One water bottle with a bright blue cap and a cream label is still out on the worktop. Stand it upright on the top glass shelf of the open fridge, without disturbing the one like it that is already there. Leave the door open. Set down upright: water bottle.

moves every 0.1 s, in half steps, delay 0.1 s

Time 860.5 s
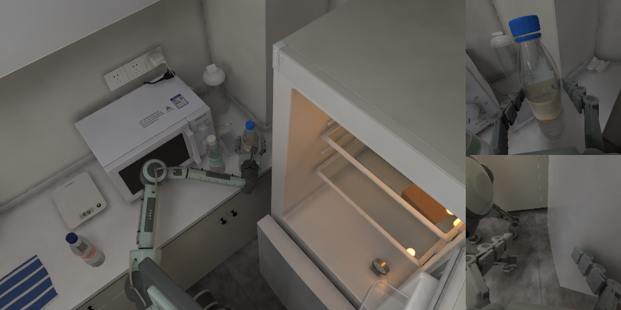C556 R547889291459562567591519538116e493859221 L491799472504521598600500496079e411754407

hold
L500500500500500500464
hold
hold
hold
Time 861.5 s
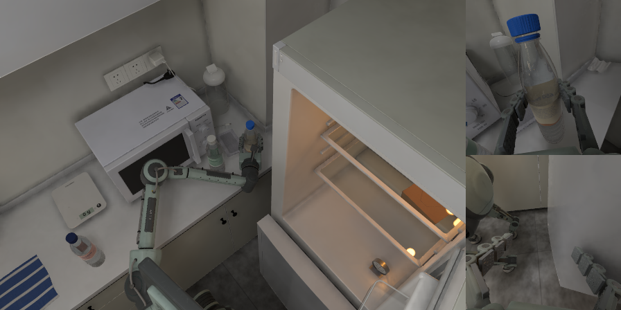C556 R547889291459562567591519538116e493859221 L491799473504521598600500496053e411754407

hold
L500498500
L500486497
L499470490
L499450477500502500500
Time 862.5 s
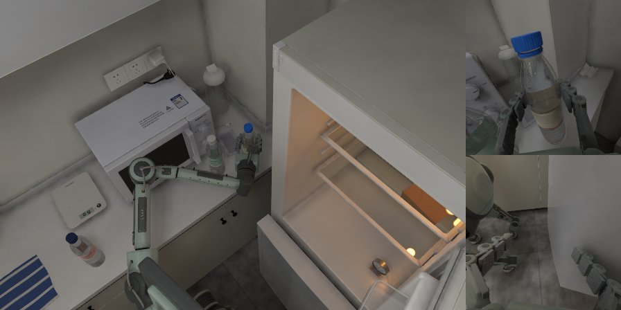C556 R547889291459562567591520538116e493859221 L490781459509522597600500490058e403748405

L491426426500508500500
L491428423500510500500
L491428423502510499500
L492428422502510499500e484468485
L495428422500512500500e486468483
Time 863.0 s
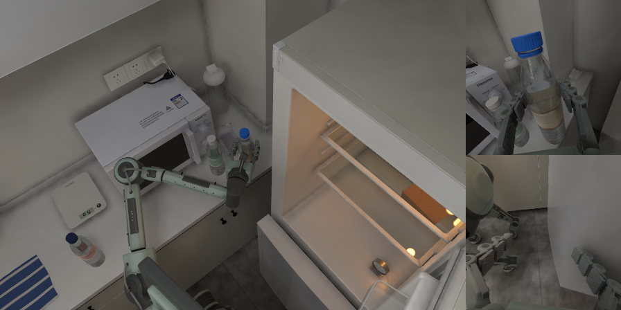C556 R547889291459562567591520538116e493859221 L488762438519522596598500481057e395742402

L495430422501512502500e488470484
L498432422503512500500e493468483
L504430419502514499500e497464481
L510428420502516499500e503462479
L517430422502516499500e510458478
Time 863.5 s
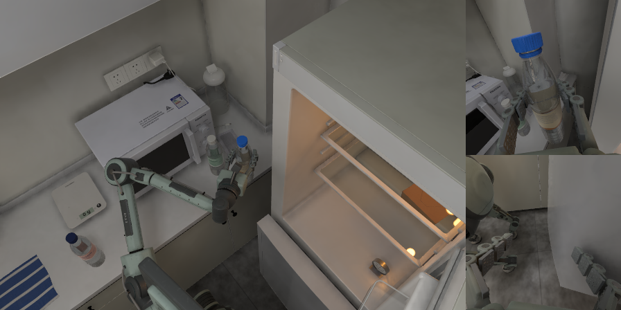C556 R547889291459562567591520538116e493859221 L487744416531522593595500468052e392733397

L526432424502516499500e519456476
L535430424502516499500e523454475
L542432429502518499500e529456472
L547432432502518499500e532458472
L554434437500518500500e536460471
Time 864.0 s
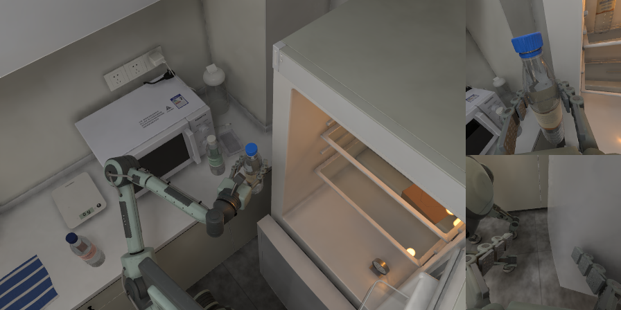C556 R547889291459562567591520538116e493858221 L496725395545521587589500454052e397721390

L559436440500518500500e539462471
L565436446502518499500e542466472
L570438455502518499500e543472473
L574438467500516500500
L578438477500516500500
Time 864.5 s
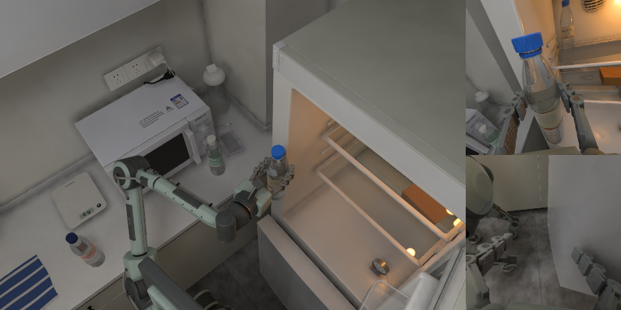C556 R547889291459562567591520538116e493858221 L514708381558522578580500440052e409711382

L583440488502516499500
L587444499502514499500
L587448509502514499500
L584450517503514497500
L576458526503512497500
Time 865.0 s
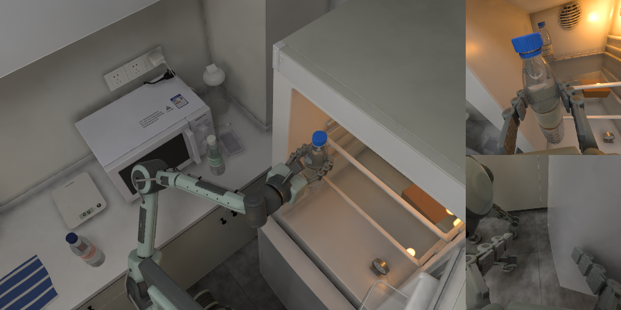C556 R547889291459562567591520537116e493858221 L538693379568523570571500430052e424707376

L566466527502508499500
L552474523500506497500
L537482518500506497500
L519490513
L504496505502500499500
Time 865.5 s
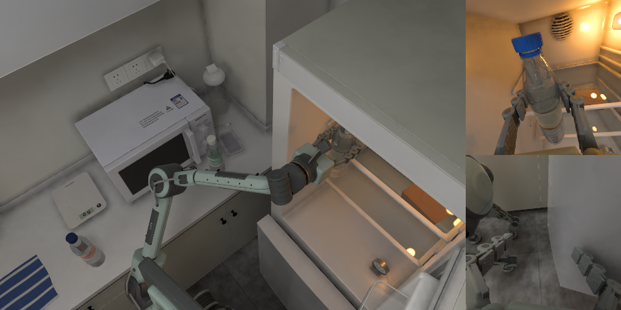C556 R547889291459562567591520537116e493858221 L553686385573522565566500425052e436709373

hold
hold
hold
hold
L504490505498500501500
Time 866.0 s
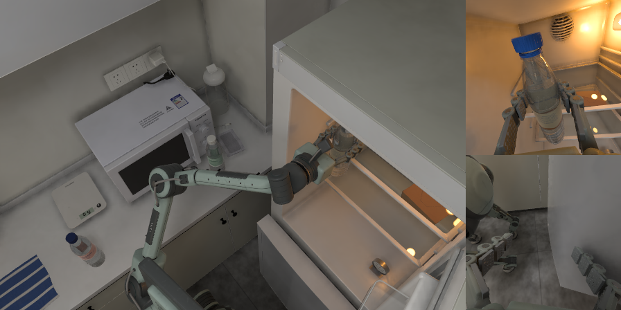C556 R547889291459562567591520538116e493858221 L553686386573521565566500425052e436709373

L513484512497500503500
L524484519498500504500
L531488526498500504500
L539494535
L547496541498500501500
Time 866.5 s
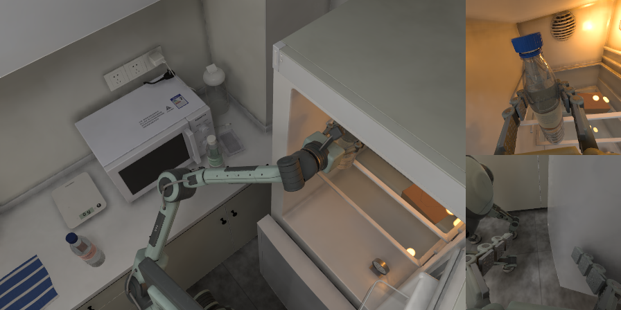C556 R547889291459562567591520538116e493858221 L559683391572525564567500425051e442709370

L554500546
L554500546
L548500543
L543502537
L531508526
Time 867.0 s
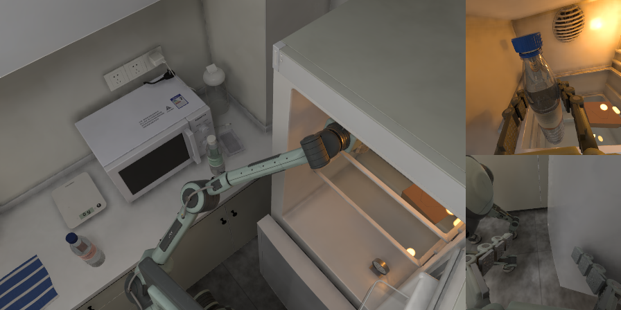C556 R547889291459562567591520537116e493858221 L574684404572526564567500425051e457715363

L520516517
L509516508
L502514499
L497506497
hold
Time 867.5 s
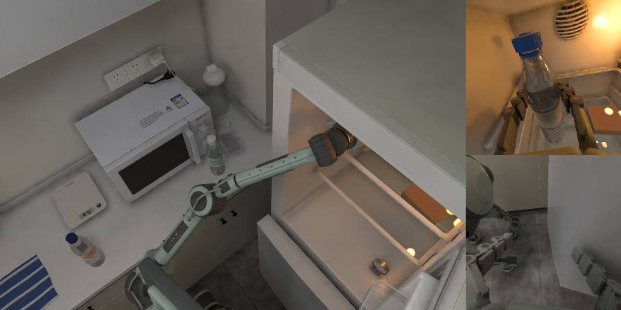C556 R547889291459562567591520538116e493858221 L578687407572524565567500425051e462718362

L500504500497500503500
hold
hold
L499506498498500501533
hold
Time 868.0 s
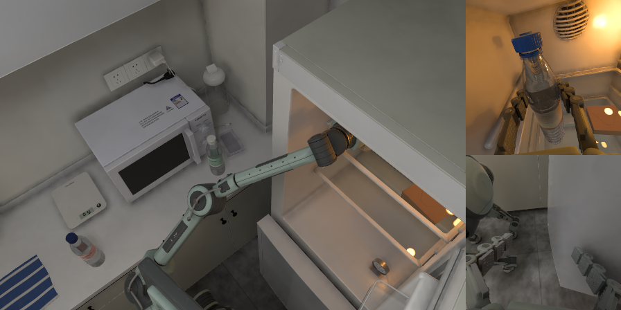C556 R547889291459562567591519538116e493858221 L578687407572525565567500425051e462718362

L500506500
hold
hold
L500500500498500501500
hold
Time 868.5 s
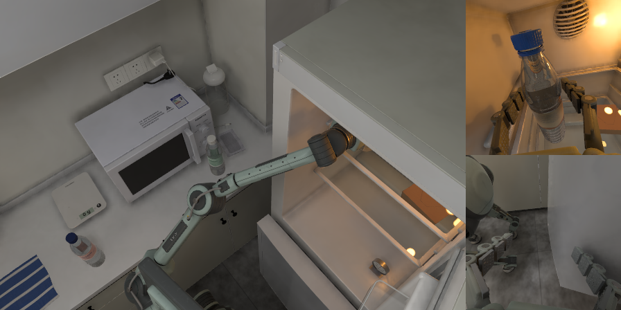C556 R547889291459562567591520538116e493858221 L578688407572525564567500425083e462718363

L500500500
L496498498500500500510
L487496488
L473496476500500500520
L458496465
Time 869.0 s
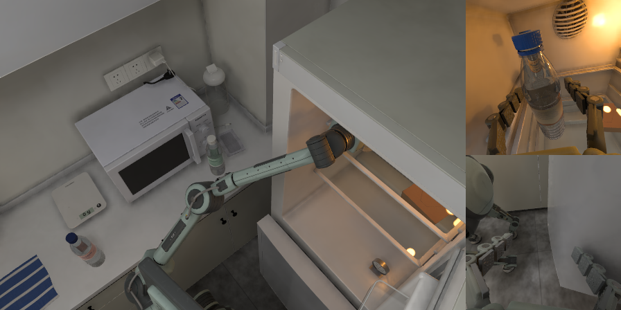C556 R547889291459562567591520538116e493858221 L576688405572526564567500425086e460717364

L448496455500500500530
L437494446
L428492439
L425492436
L426492434
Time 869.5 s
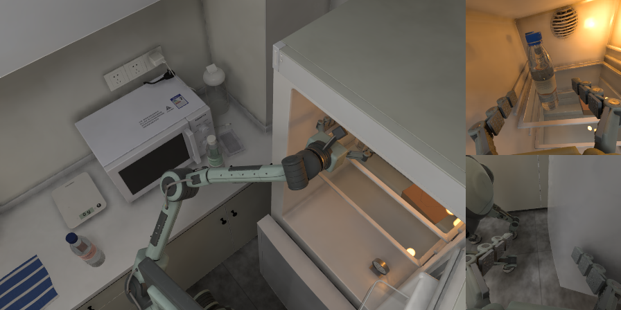C556 R547889291459562567591520538116e493858221 L559686391572525564567500425115e444711371

L428494436e443476499
L428494439
L434494446
L446496457
L458498467
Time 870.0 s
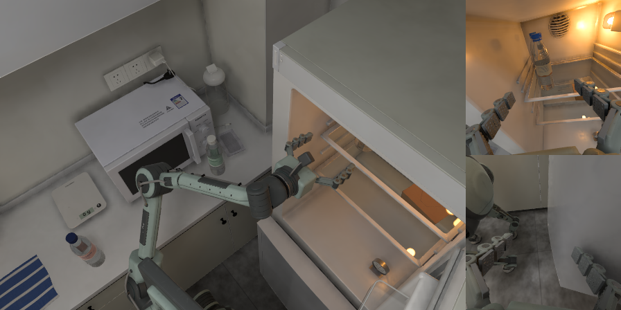C556 R547889291459562567591520538116e493858221 L540685374572525564567500425116e429706372

L469498477
L485498489
L497500497500500503500
hold
hold
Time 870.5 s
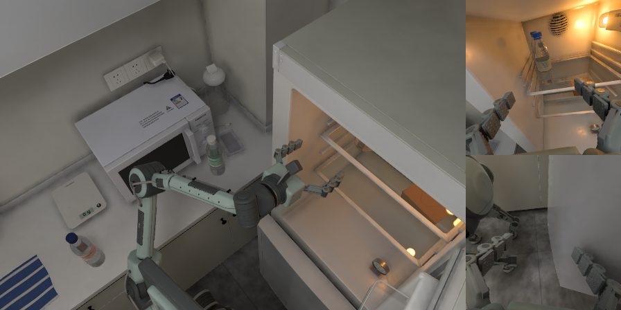C556 R547889291459562567591520538116e493858221 L534685370572526564567500425116e425704372

hold
hold
hold
hold
hold
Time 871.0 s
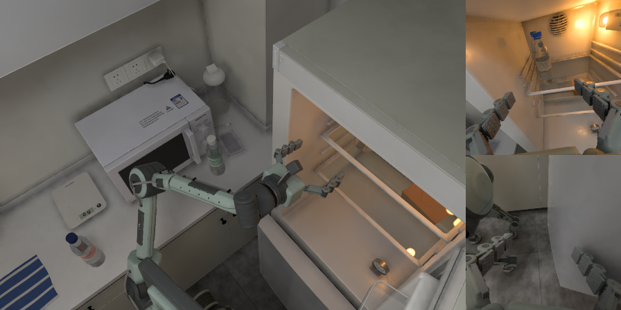C556 R547889291459562567591520538116e493858221 L534684370572526564567500425116e425704372

hold
hold
hold
hold
hold
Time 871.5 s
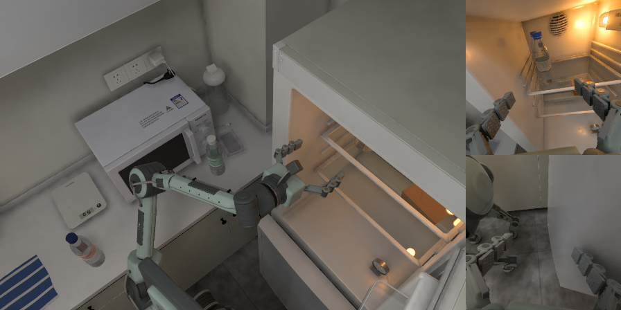C556 R547889291459562567591520538116e493858221 L534684370572526564567500425116e425704372

done
